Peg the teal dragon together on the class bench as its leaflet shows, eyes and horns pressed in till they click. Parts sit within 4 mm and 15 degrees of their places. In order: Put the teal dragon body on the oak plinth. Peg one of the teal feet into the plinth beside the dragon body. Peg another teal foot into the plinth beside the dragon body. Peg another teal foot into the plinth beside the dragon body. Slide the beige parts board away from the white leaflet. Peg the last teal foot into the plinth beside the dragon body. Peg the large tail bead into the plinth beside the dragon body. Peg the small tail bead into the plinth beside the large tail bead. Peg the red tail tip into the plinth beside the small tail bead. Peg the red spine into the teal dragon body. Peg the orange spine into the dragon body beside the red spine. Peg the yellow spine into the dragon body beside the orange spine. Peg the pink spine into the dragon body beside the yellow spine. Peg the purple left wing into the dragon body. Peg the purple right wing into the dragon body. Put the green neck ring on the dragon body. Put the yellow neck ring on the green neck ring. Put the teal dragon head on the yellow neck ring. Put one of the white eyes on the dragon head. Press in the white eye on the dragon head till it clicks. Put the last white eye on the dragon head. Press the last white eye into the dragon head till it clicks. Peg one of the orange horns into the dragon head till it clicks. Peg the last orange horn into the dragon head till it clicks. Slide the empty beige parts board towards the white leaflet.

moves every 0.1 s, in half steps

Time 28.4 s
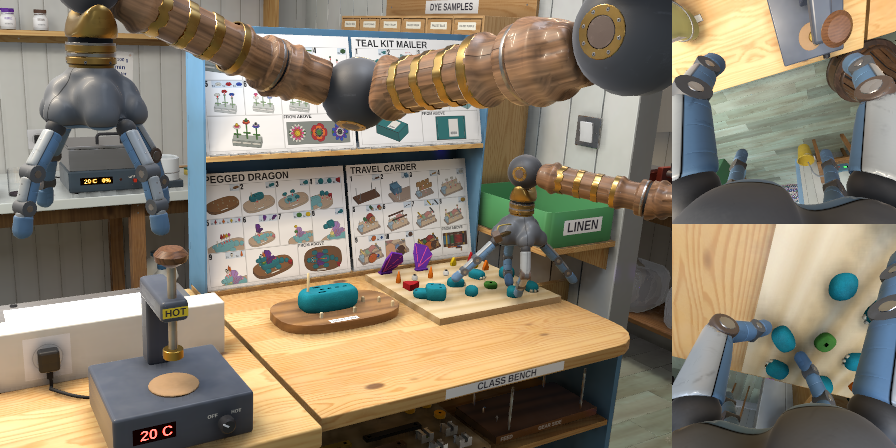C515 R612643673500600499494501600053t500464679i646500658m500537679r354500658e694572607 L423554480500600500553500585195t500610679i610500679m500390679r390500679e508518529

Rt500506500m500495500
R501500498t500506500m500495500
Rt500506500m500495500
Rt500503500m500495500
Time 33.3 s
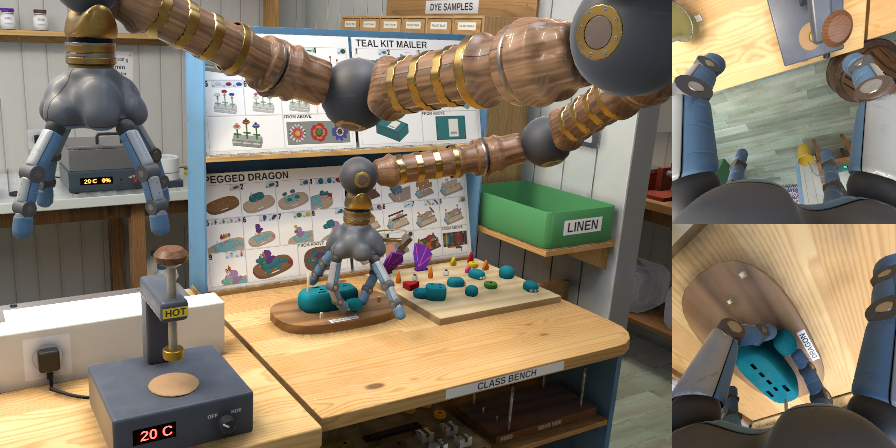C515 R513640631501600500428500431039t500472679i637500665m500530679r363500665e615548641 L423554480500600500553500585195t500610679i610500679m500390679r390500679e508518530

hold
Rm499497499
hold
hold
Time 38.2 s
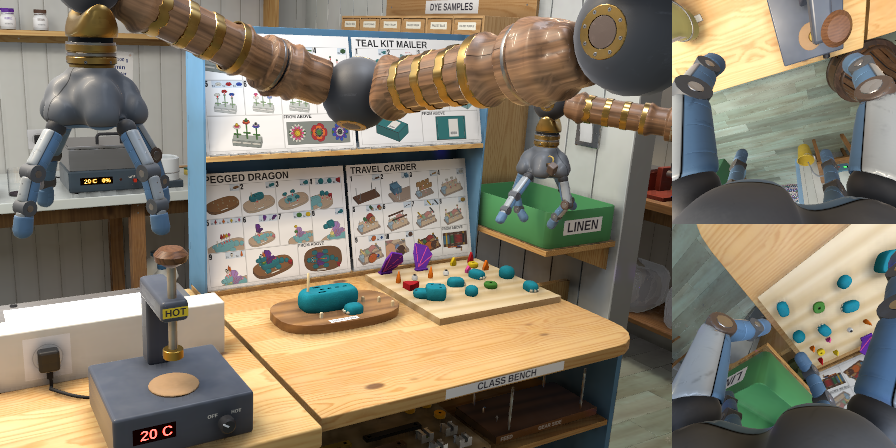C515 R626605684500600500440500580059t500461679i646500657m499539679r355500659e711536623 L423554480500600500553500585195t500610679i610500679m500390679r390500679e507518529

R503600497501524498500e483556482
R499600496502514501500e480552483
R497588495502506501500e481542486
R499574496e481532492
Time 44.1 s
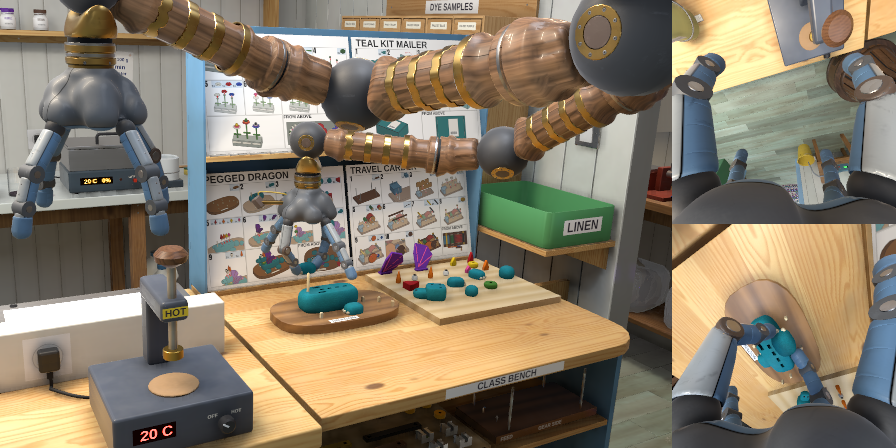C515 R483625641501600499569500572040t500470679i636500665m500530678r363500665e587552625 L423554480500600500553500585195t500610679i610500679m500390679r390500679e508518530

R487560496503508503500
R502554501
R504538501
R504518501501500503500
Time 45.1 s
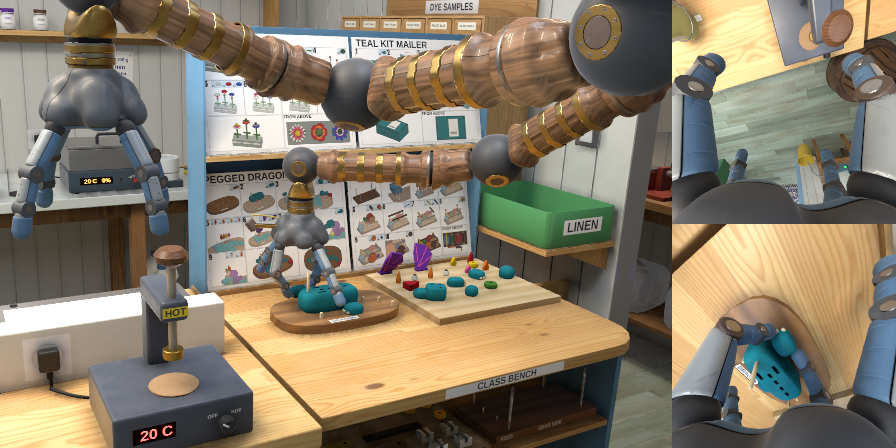C515 R481637641500600500572500570040t500470679i636500665m500530678r363500665e584556620 L423554480500600500553500585195t500610679i610500679m500390679r390500679e508518530

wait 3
R503498499
hold
hold
R506500502e493490502
R507502504499498502500
R507502504
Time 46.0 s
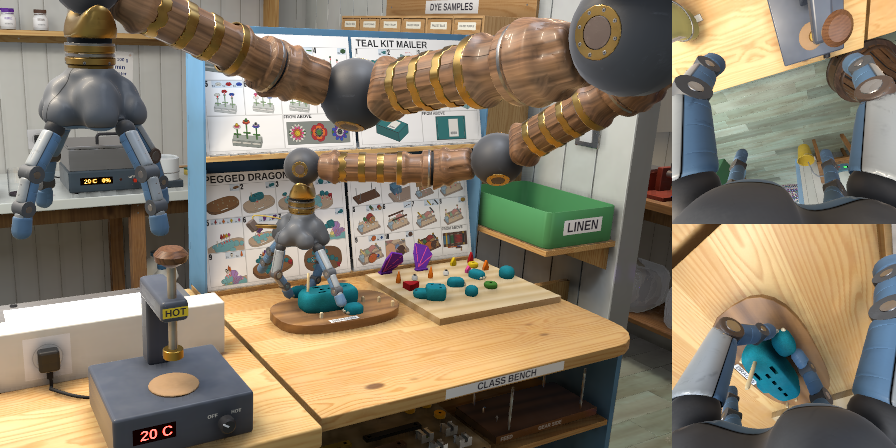C515 R482638641499600500571500570040t500470679i636500665m500530678r363500665e585556621 L423554480500600500553500585195t500610679i610500679m500390679r390500679e508518530

R508504502499498502500
R506504500
R505504497
R503504497
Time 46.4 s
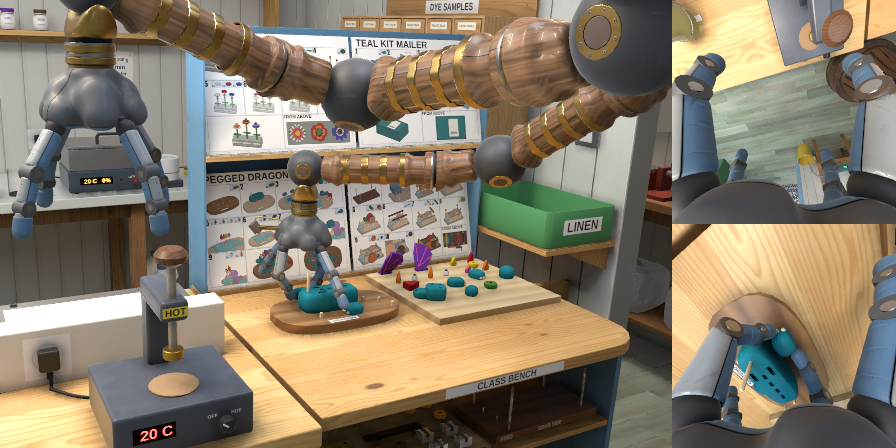C515 R483639642499600500571501571040t500470679i636500665m500530678r363500665e586557621 L423554480500600500553500585195t500610679i610500679m500390679r390500679e508518530

R503506499
hold
hold
hold
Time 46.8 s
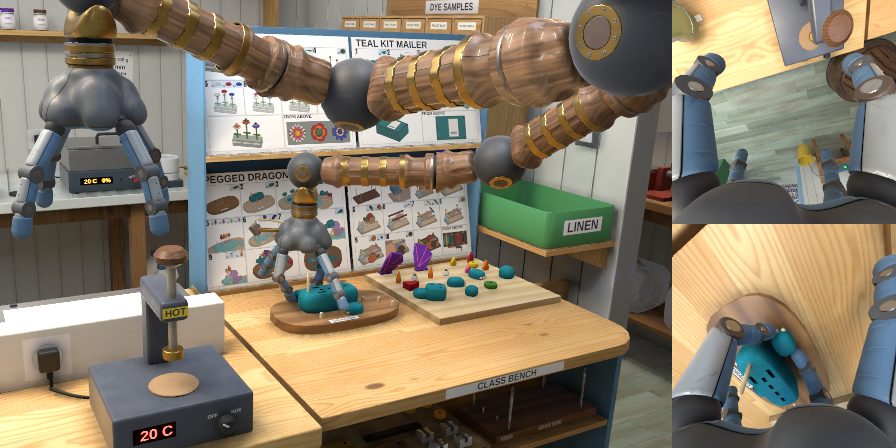C515 R483640642499600500571501571040t500470679i636500665m500530678r363500665e586557621 L423554480500600500553500585195t500610679i610500679m500390679r390500679e508518530

hold
hold
R503504499
R503508499
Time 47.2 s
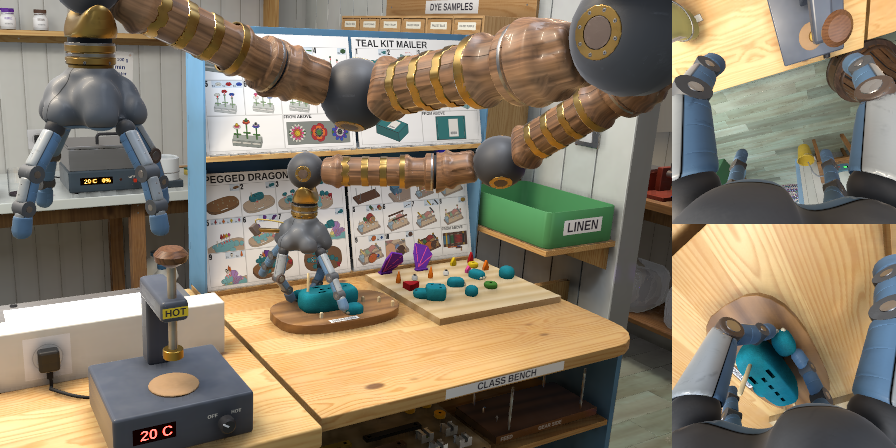C515 R483641642499600500571501571040t500470679i636500665m500530678r363500665e586557621 L423554480500600500553500585195t500610679i610500679m500390679r390500679e508518530

R501508498
R501504498
R503502497
hold
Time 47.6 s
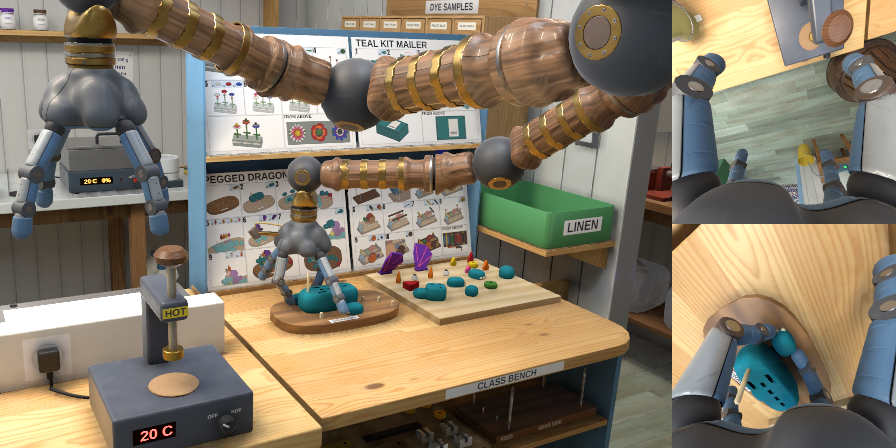C515 R483642642499600500571501571040t500470679i636500665m500530678r363500665e586557620 L423554480500600500553500585195t500610679i610500679m500390679r390500679e508518530

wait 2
Rt500501500m500499500
Rt500499500m500500501
Rm500501500
R503500499t500498500m500502500
Rt500498500m500503500
Rt500497500m500504500
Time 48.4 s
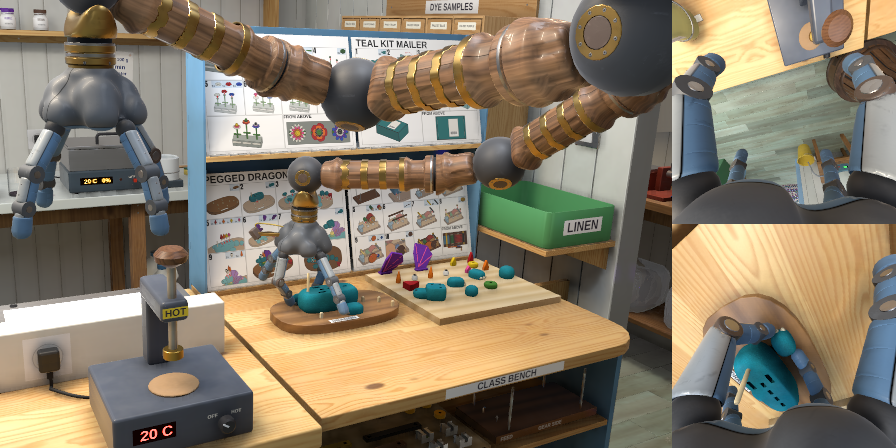C515 R483643642499600500571501571042t500469679i636500665m500530678r363500665e586557620 L423554480500600500553500585195t500610679i610500679m500390679r390500679e508518530

Rt500494500i504500497m500507500r496500497
R501494498t500496500i505500496m500506501r495500496
R501476498t500492500i507500495m500510501r494500495
R504454499t500496500i506500496m500505501r495500495
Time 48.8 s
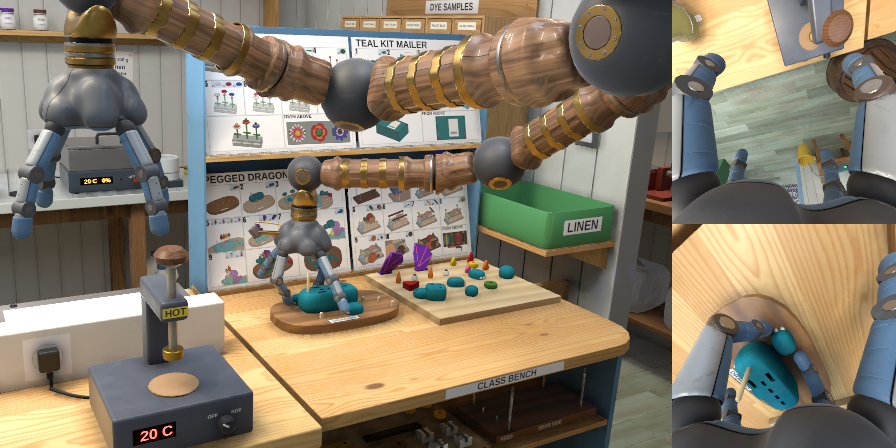C515 R482641642499600500571501571054t500463679i641500661m500537679r359500662e586557621 L423554480500600500553500585195t500610679i610500679m500390679r390500679e508518530

R519438506502502501500t500498500i504500497m500502500r496500496
R538434514500508500500r497500497e529490528
R563448526498512499500i501500498e547498531
R583466536499514497500r498500499e563512526
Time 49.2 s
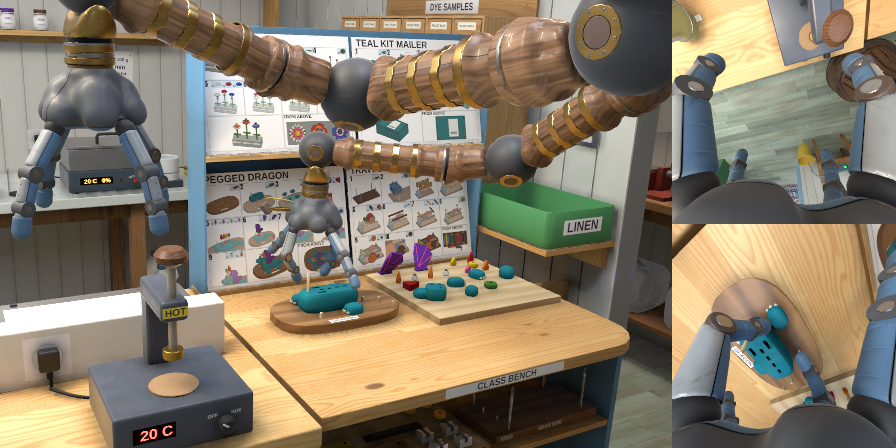C515 R488629645498600501574501568059t500461679i645500659m500539679r355500658e596557627 L423554480500600500553500585195t500610679i610500679m500390679r390500679e508518530

R594484542499516497500i502500498e569522519
R596496542499518497500i505500496e569522513
R596500540499518497500i505500496e569522507
R596500540499516497500e568520504
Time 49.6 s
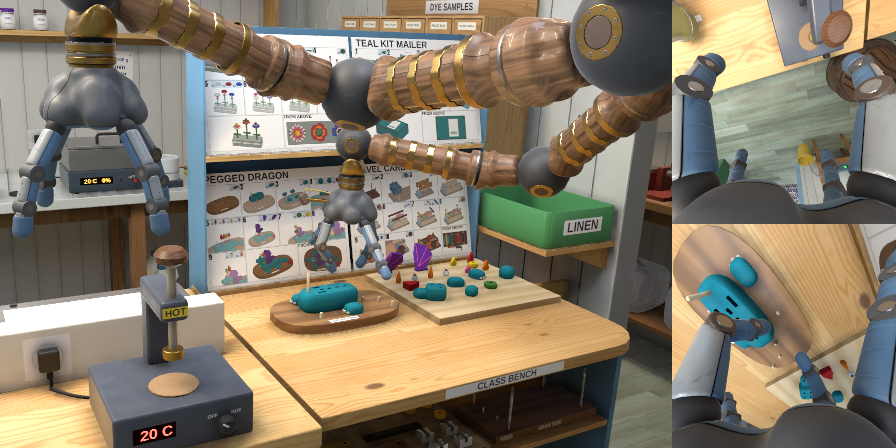C515 R508626654498600501581501558059t500461679i645500659m500539679r353500657e614564630 L423554480500600500553500585195t500610679i610500679m500390679r390500679e508518530

R594500540499516497500e566518504
R596500540499516497500e563516501
R596500542499516497500e562516496
R596500540499518497500e558514495
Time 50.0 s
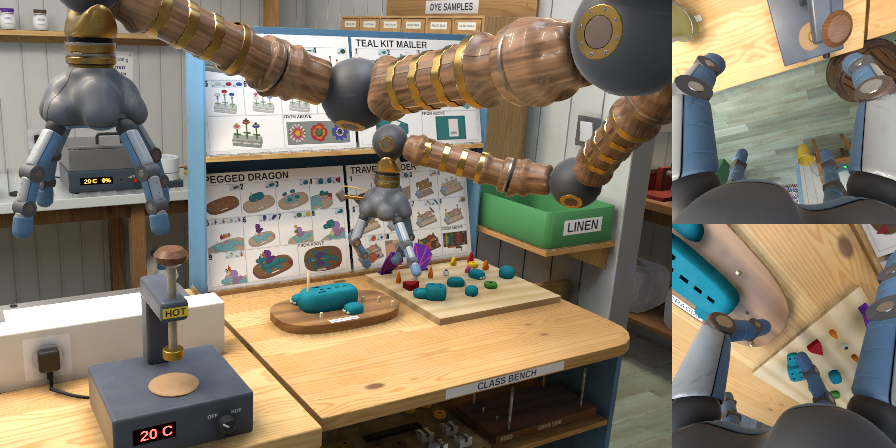C515 R529626664498600500588501548059t500461679i645500659m500539679r354500657e631569629 L423554480500600500553500585195t500610679i610500679m500390679r390500679e508518530

R594498540501518498500e556512494
R593498539501516498500e554508494
R594500540499516497500e550506493
R594500542499516497500e549506492
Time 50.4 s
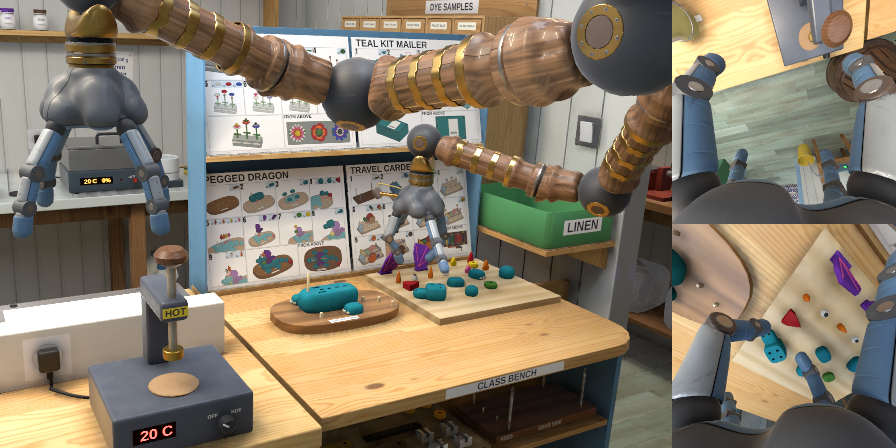C515 R553626674499600500594501534059t500461679i645500659m500539679r354500657e646572626 L423554480500600500553500585195t500610679i610500679m500390679r390500679e508518530

R593504539501516498500e547506489
R589512536501516498500e543506488
R576520532501514498500e533506489
R561526525501512498500e522506490
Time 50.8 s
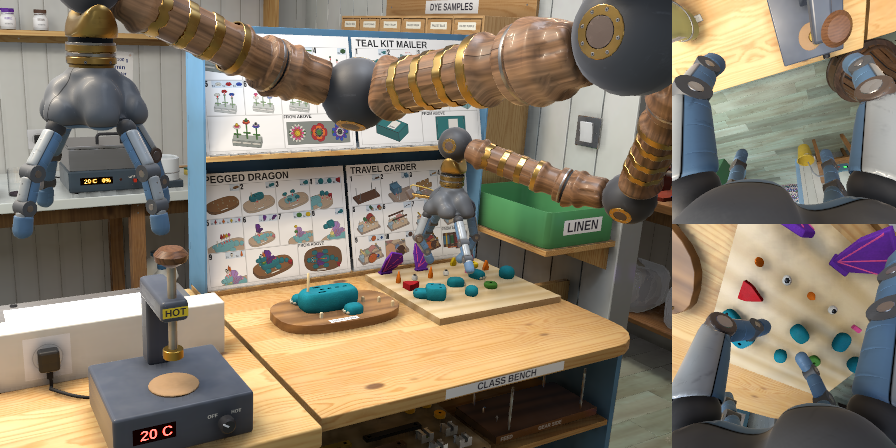C515 R572629683499600500597501523059t500461679i645500659m500539679r354500657e657574622 L423554480500600500553500585195t500610679i610500679m500390679r390500679e508518529

R545524518501508498500
R530518511501506498500
R516508503
R504500499500502500500
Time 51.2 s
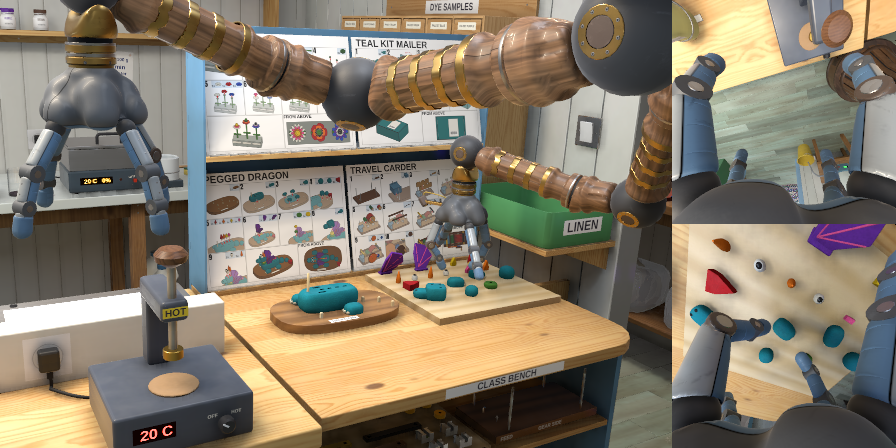C515 R579634686500600500598500518059t500461679i645500659m500539679r354500657e660576620 L423554480500600500553500585195t500610679i610500679m500390679r390500679e508518529

hold
hold
hold
hold
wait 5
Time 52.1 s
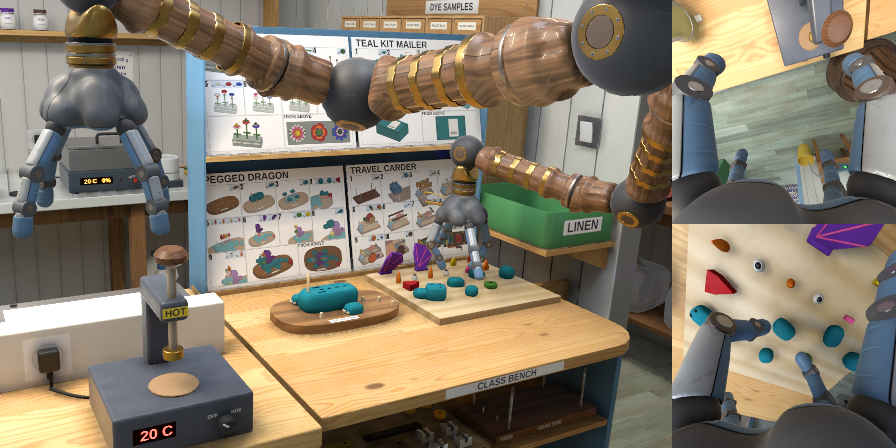C515 R579634687500600500598500518059t500461679i645500659m500539679r354500657e660576620 L423554480500600500553500585195t500610679i610500679m500390679r390500679e508518530

R501512496500498500500
R501526496
R501534496
R501534496t500502500i501500499m500498500
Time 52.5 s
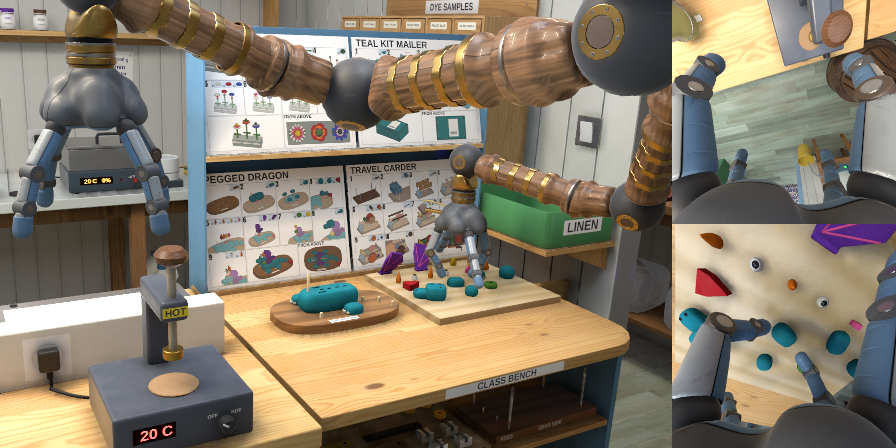C515 R579640687500600500598500518059t500461679i645500659m500539679r354500657e659577619 L423554480500600500553500585195t500610679i610500679m500390679r390500679e508518529

R501528496t500504500m500495500e496502499
R501520496
R503510497t500504500m500495500
R501502496t500504500m500495500
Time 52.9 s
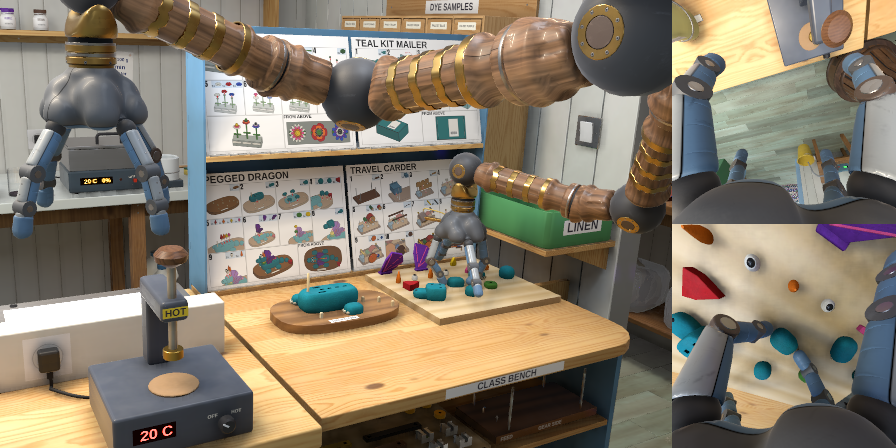C515 R579644686500600500598500518049t500466678i644500659m500534679r354500657e659578618 L423554480500600500553500585195t500610679i610500679m500390679r390500679e508518529

Rt500504500m500495500
Rt500504500m500495500
Rt500504500m500495500
Rt500501499i501500499m500497498r501500501
Ri499500500r503500503
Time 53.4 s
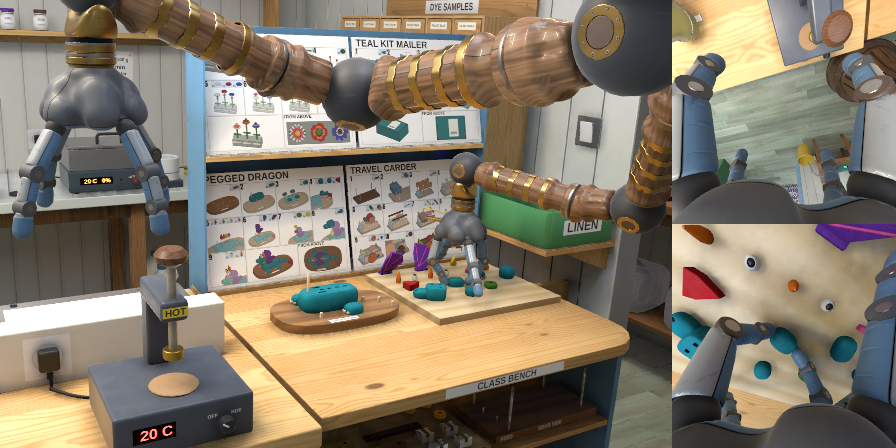C515 R579644686500600500598500518042t500469679i643500660m500530679r354500658e659578618 L423554480500600500553500585195t500610679i610500679m500390679r390500679e508518530

Ri498500501r504500503
R501494498t500503499i499500501m500497499r504500503
R497476495i501500499r503500502
R494456492500498500500r505500504
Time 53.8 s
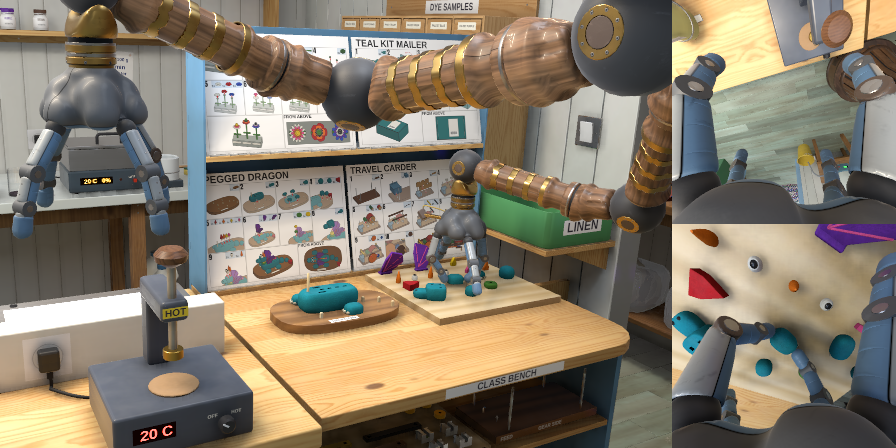C515 R579642686500600500598500518042t500469678i639500663m500530678r359500661e659578618 L423554480500600500553500585195t500610679i610500679m500390679r390500679e508518529

R484442485500490500500e496484520
R472436475500480500500i499500501e494478525
R465438470500462500500i497500502e491472531
R462442467500444500500e491468537
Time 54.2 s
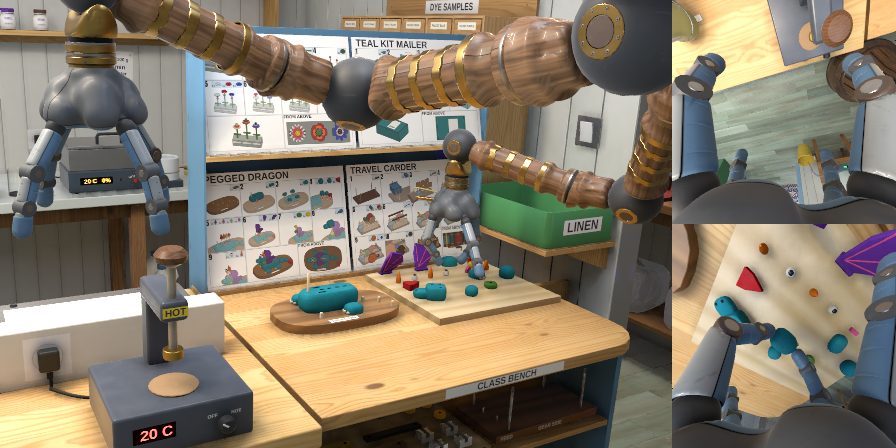C515 R573629682500600500594500535041t500469678i640500663m500530679r363500665e659574622 L423554480500600500553500585195t500610679i610500679m500390679r390500679e508518529

R457452464500436500500i499500500e486466538
R452462460498434499500i499500501e479468535
R447474456498434499500e473470532
R443486453500436500500e470474528
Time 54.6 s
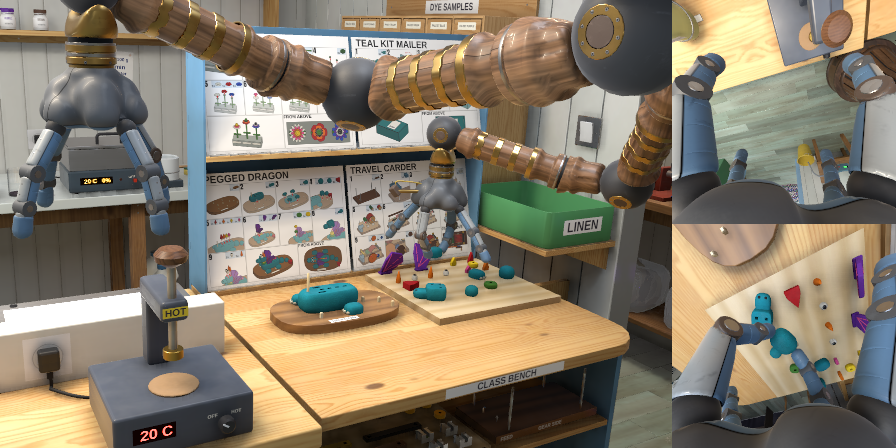C515 R561621672500600500560500580041t500469678i637500665m500530679r363500665e656568629 L423554480500600500553500585195t500610679i610500679m500390679r390500679e508518530

R441494453500436500500e466476527
R441496453500436500500e463476526
R444496451500436500500i501500499e459476523
R444496451497436501500e457476522
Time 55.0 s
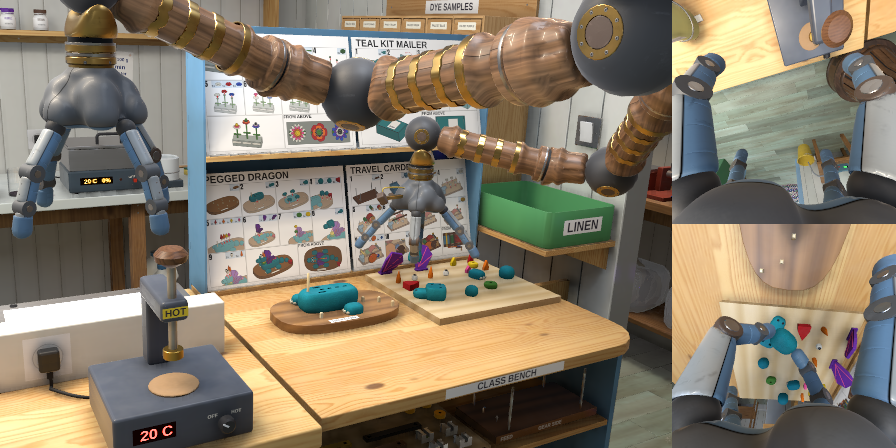C515 R548621662501600501513499599041t500470678i637500665m500530678r363500665e649562635 L423554480500600500553500585195t500610679i610500679m500390679r390500679e508518530

R441498453497436501500e454474521
R441498453499436502500i499500500e450474520
R441496453499436502500e449474518
R444498451500436500500e445474516
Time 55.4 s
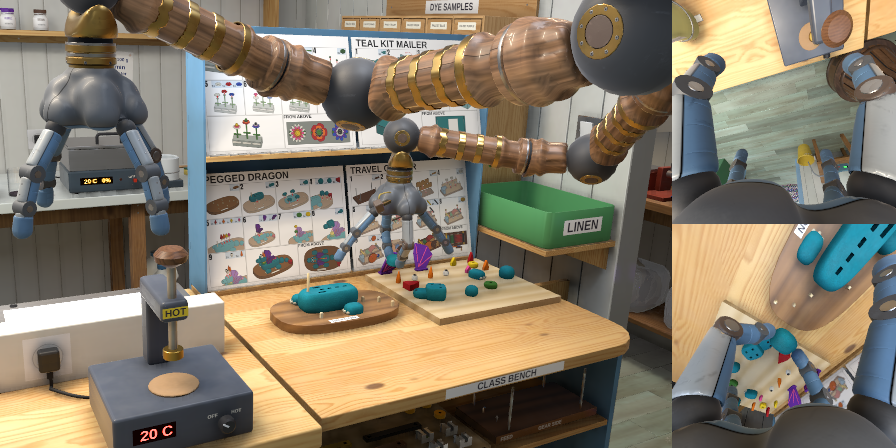C515 R535621652501600500464500593041t500470678i636500665m500530678r363500665e640557639 L423554480500600500553500585195t500610679i610500679m500390679r390500679e508518530

R443496453500436500500e443472516
R442496451499436502500e442474511
R441496453499436502500e439474508
R443498453500434500500e436476505
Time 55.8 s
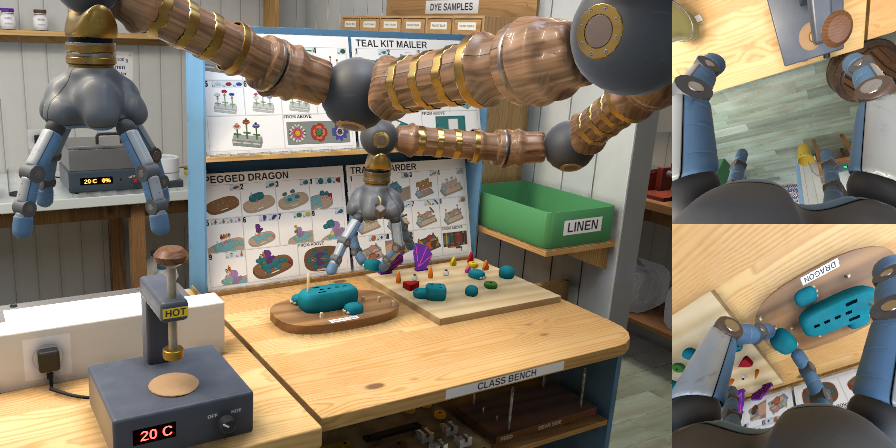C515 R523620643500600500427500569041t500470678i636500665m500530678r363500665e628550642 L423554480500600500553500585195t500610679i610500679m500390679r390500679e508518530

R443498453500434500500e434476503
R442498451499436502500e435474501
R441496453499436502500e434474498
R442496451499436502500e431476493
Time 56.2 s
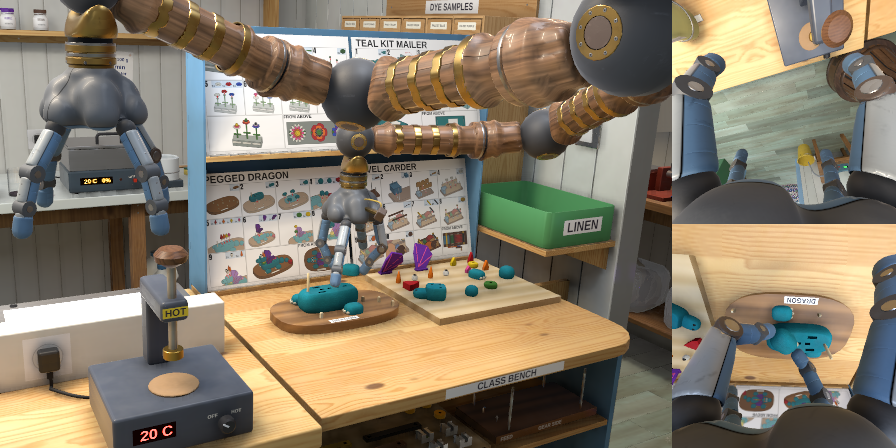C515 R510621633500600500403500524041t500470678i636500665m500530678r363500665e614545643 L423554480500600500553500585195t500610679i610500679m500390679r390500679e508518530

R441498453499436502500e430476489
R445504454500436500500e431478485
R450518457502436501500e435488480
R457534464501438503500e444498477
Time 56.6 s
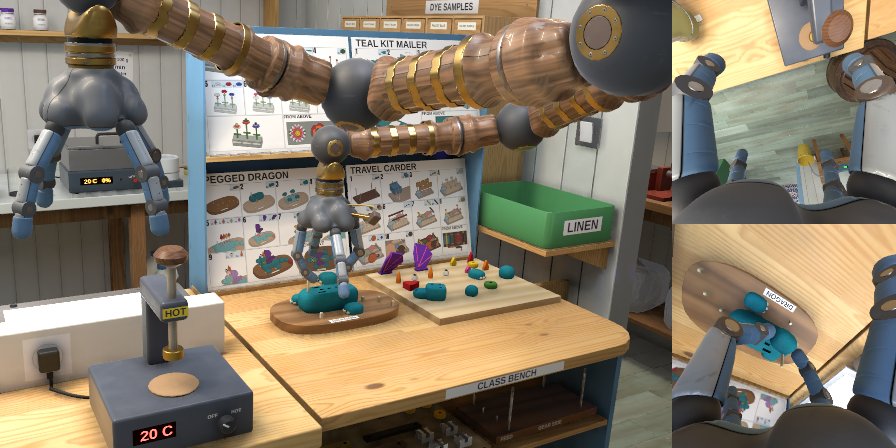C515 R496624622500600501405501468041t500470678i636500665m500530678r363500665e600540640 L423554480500600500553500585195t500610679i610500679m500390679r390500679e508518530

R475550478499456502500e465510479
R494558492499478502500e483520480
R503552499499492502500
R504536499
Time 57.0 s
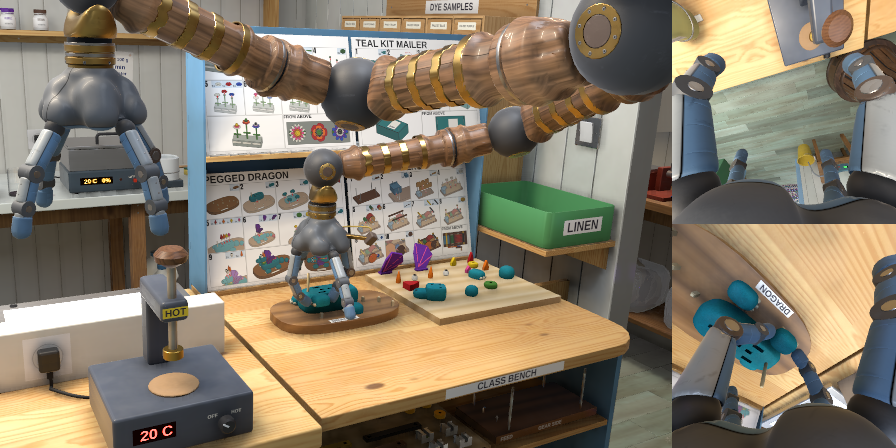C515 R494636621500600500412500453041t500470678i636500665m500530678r363500665e595543636 L423554480500600500553500585195t500610679i610500679m500390679r390500679e508518530

R503518499
hold
R501498498502500501500
hold
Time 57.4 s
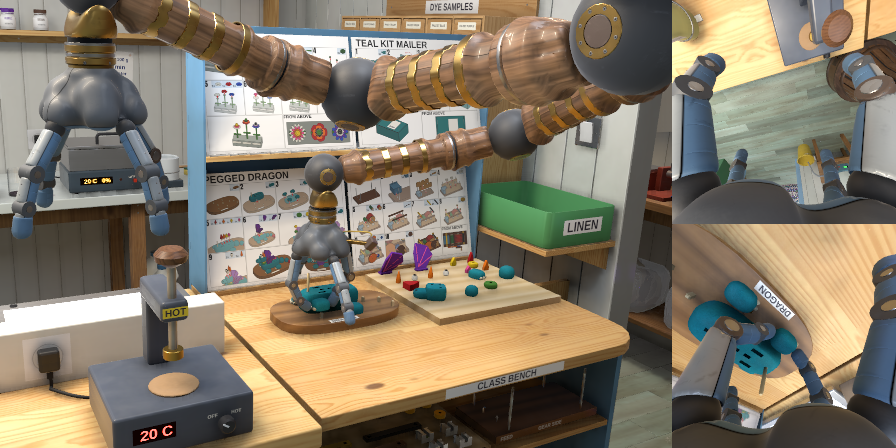C515 R494637621500600500412500453041t500470678i636500665m500530678r363500665e596544635 L423554480500600500553500585195t500610679i610500679m500390679r390500679e508518530

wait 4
R503498497
hold
R503498499
hold
R503498499
hold
R503500499
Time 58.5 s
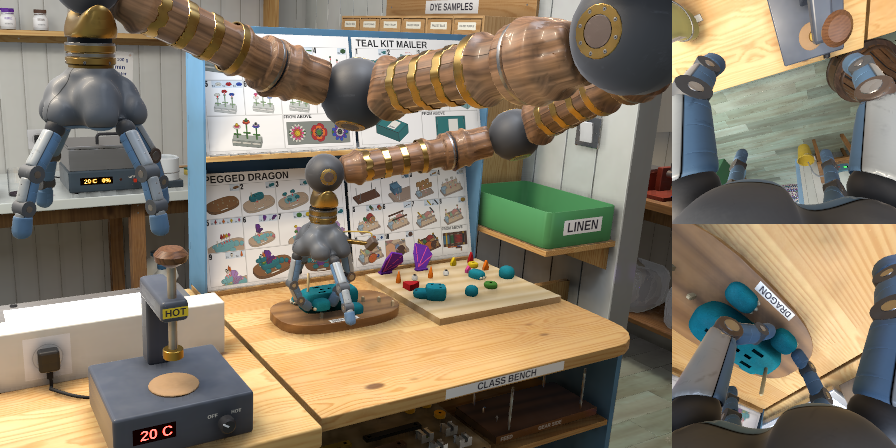C515 R494637621500600500412500453041t500470678i636500665m500530678r363500665e596545635 L423554480500600500553500585195t500610679i610500679m500390679r390500679e508518530

R503504497
R504508495499502502500
R503508497
R501506498
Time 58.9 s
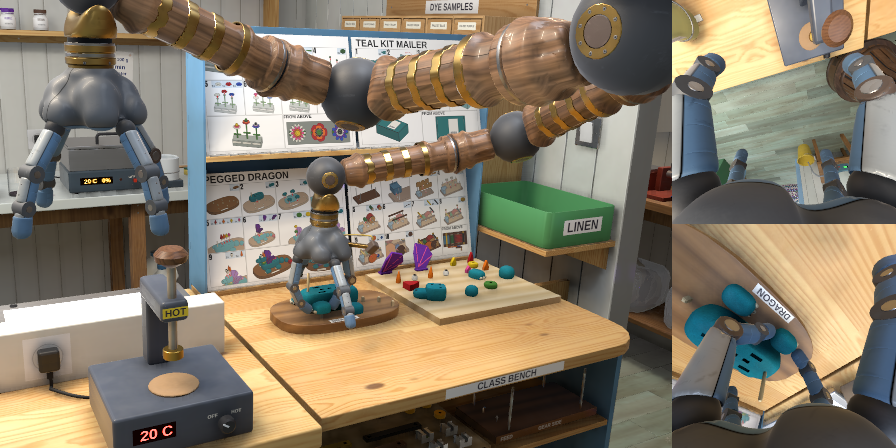C515 R494639621499600500411499454041t500470678i636500665m500530678r363500665e597546635 L423554480500600500553500585195t500610679i610500679m500390679r390500679e508518530

R500504500
R501504498
hold
hold
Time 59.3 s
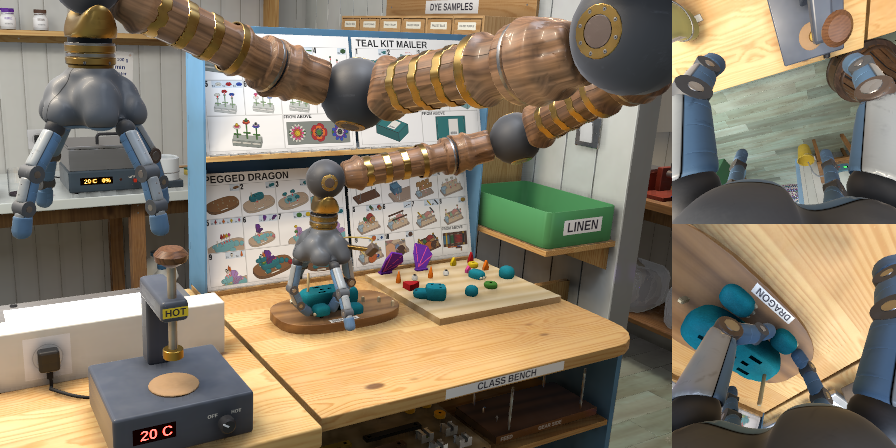C515 R494640621499600500411499454040t500470678i636500665m500530678r363500665e596546635 L423554480500600500553500585195t500610679i610500679m500390679r390500679e508518530

hold
hold
hold
R503504499t500501500
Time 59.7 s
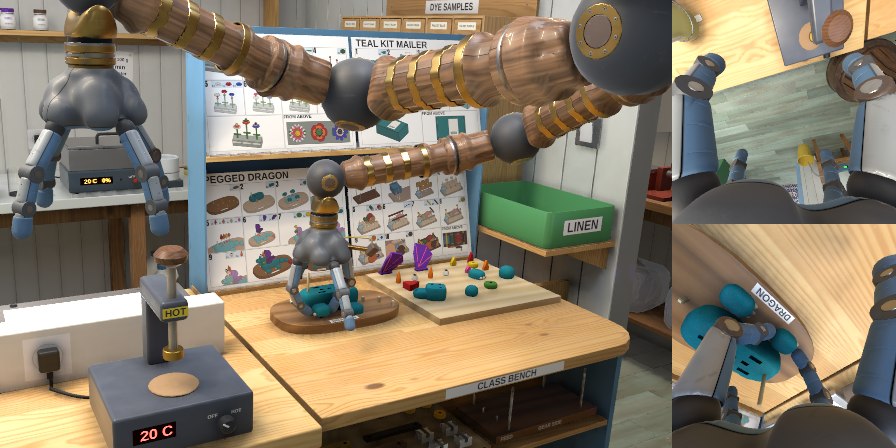C515 R494640621499600500411499454040t500470678i636500665m500530678r363500665e596546635 L423554480500600500553500585195t500610679i610500679m500390679r390500679e508518530

R503510499
R501510498
R501506498
hold
